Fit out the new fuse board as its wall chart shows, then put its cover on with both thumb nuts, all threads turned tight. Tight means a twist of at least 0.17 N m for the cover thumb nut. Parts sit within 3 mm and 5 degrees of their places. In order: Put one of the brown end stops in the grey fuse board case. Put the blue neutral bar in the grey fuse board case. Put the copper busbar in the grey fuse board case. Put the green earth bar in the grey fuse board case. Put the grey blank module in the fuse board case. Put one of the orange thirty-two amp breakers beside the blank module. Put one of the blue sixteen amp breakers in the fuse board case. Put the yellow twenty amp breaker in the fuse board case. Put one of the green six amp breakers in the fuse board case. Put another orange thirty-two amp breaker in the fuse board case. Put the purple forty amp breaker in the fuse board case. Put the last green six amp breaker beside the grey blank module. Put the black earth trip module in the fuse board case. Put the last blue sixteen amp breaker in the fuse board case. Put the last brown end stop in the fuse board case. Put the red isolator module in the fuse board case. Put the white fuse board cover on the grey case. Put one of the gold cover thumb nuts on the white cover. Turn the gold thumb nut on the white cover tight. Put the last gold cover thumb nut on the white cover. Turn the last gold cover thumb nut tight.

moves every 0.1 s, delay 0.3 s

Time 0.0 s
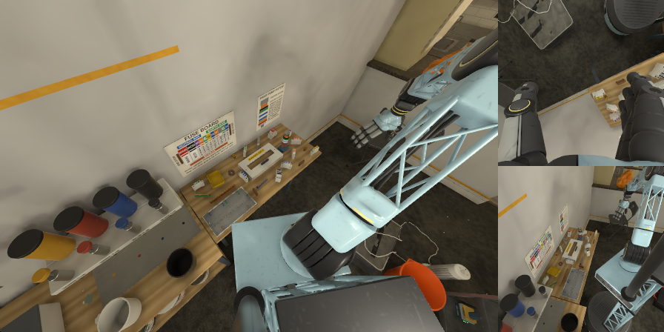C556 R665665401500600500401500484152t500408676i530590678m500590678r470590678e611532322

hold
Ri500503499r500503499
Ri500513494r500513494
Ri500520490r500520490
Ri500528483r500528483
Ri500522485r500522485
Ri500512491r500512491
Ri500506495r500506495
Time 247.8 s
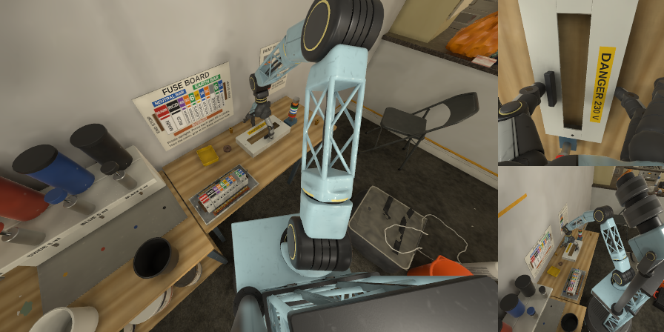C556 R518675429509599490435513575126t500423676i530624657m500572678r470625656e546533353

Rt500523502i500495505m500459499r500493506
Rt500539500i500493506m500436490r500493506
Rt500545499i500492506m500432487r500492506
Rt500547497i500492506m500431485r500492506
Ri500492506r500492506
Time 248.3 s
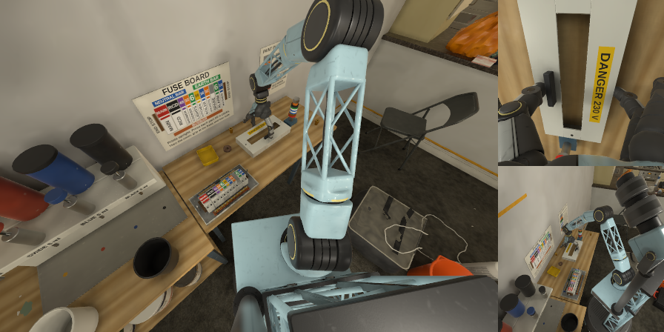C556 R518675429509599490435513575119t500426676i530622659m500568678r470621660e546533353

Ri500492505r500492505
Ri500492505r500492505
R500499500i500492505r500492505
R500493500i500492505r500492505
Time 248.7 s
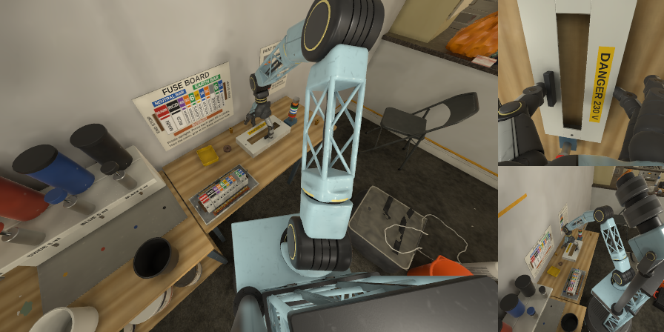C556 R518675429508599490435513575118t500427676i530612667m500568678r470612667e546533353

R500483499i500492505r500492505
R498467496
R494454490
R487452477
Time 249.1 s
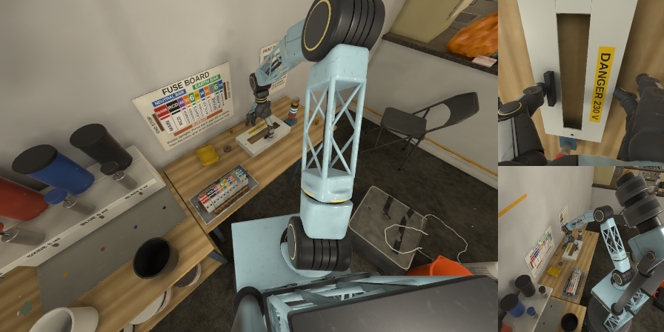C557 R518674429509599490435513575118t500427676i530602673m500568678r470602673e546533353

R479459464
R473472452
R470484446
R468493443
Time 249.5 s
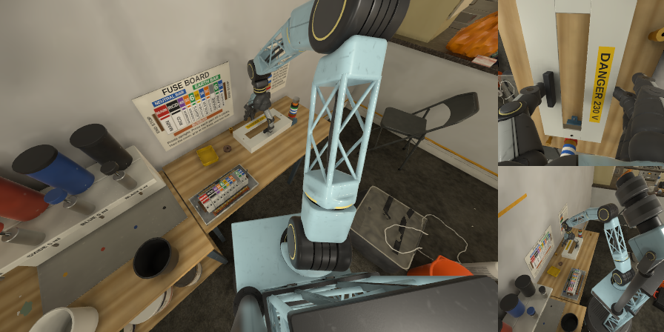C557 R515657423508599491435512575118t500427676i530598675m500568678r470598675e546525343

R467497442
R467498441
R467498441
R466499441
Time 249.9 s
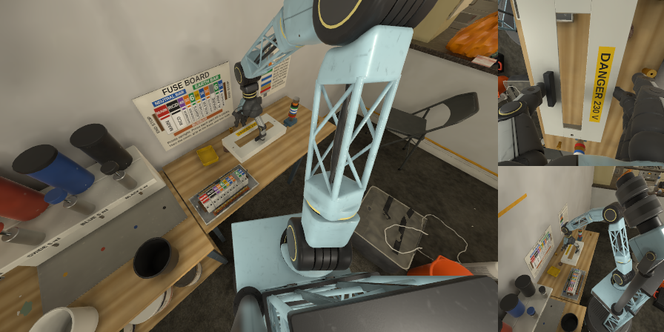C556 R502651401508599491435512575118t500427676i530598676m500568678r470598676e541515327

R467499442
R467499442
R467499442
R468500443
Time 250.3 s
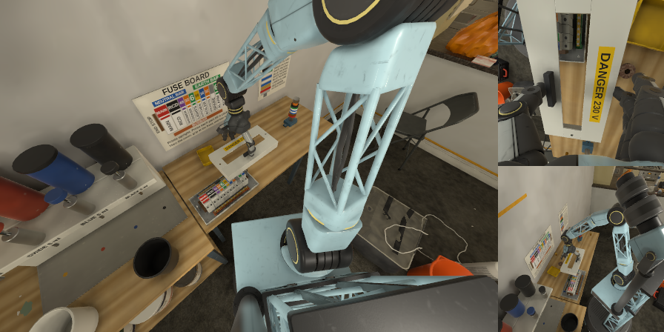C556 R489651376509599491435512575118t500427676i530598676m500568678r470598676e537509313

R470501446
R473505452
R476508459
R484511473
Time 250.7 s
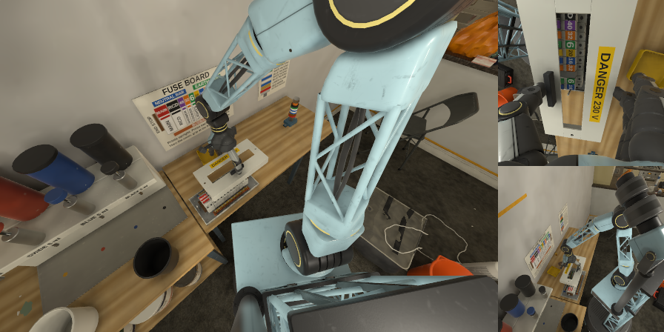C556 R476652352509599491435512575118t500427676i530598676m500568678r470598676e533505302

R492511487
R498508496
R499503499
R500500500
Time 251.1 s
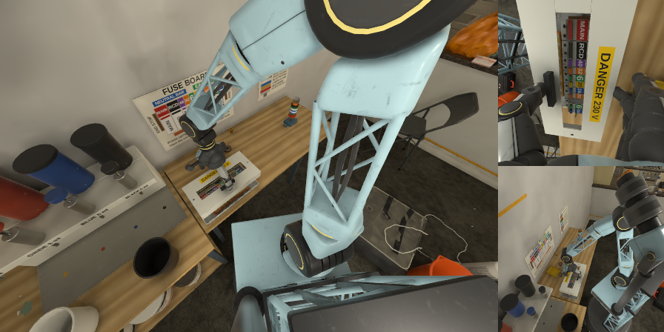C556 R468656338509599491435512575118t500427676i530598676m500568678r470598676e530505299

hold
R500499501
hold
hold
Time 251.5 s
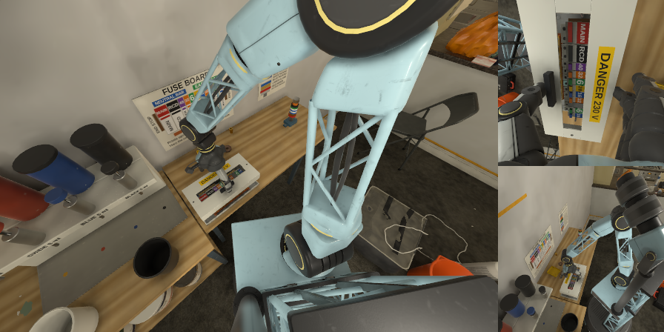C556 R467658337508599491435513575118t500427676i530598676m500568678r470598676e529505300

hold
R502504499503500502500
R503510498505500504500
R504513496507500505500
R503512497507500506500
R502510498
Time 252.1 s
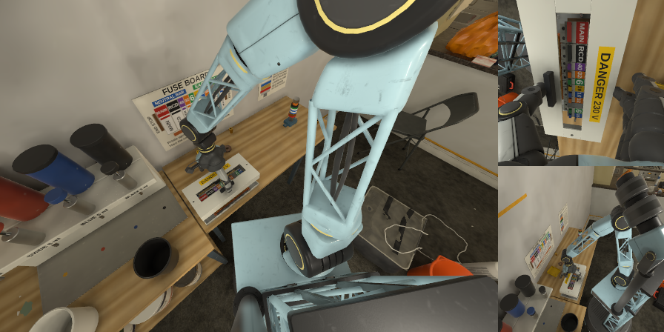C557 R467658337507599492434511575118t500427676i530598676m500568678r470598676e529505300

R501507499
R500506500
R500504499
R500501499
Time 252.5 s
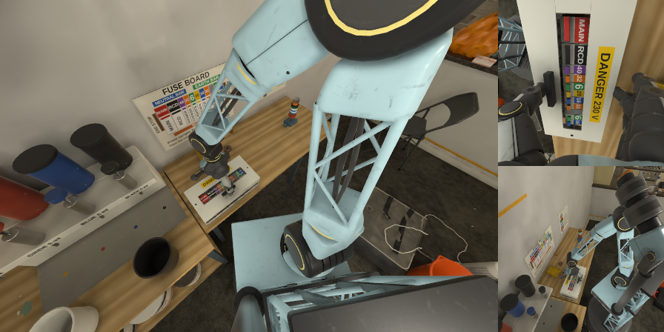C556 R468664336500600500434500575118t500427676i530598676m500568678r470598676e529505298

R499499499
R498499500
R499498501
R499498503
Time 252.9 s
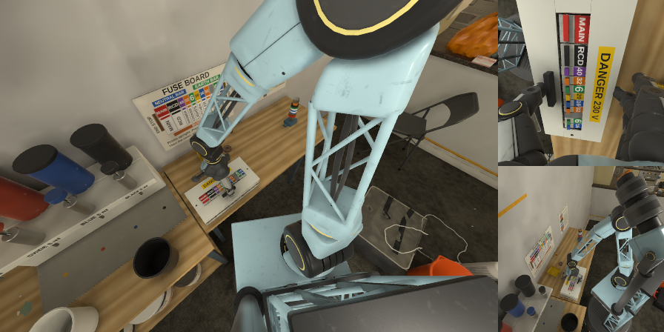C556 R468666336500600500434500575118t500427676i530598676m500568678r470598676e528505299

R499499503
R499500502498500498500
R498501503495500496500
R498502503494500494500e494508523
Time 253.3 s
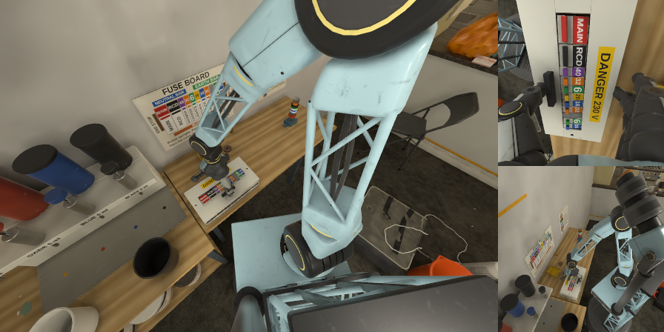C556 R468666336500600500434500575118t500427676i530598676m500568678r470598676e528505300

R498503502494500495500
R499502501496500497500
R500500500
R500500500
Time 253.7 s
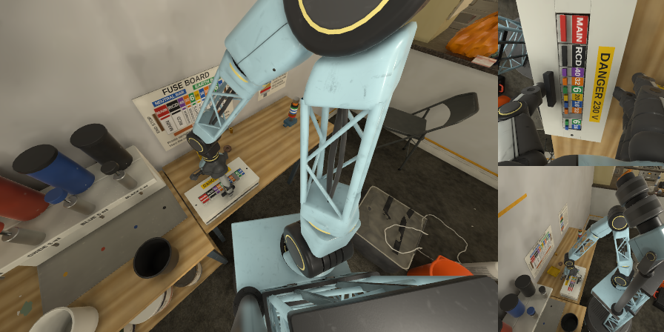C556 R467667337505600495434507575118t500427676i530598676m500568678r470598676e526507305

R500501500
R500501500
hold
hold
